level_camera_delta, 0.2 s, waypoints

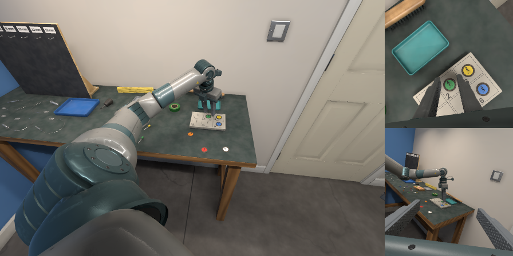R 462 337 201, -57 7 82, 81 -10 57, 128. L 89 551 724, 16 97 20, 80 0 -60, 36. Camera 593, 0 68 74, 100 0 0

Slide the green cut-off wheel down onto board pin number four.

R500500500500500500500 L500511500
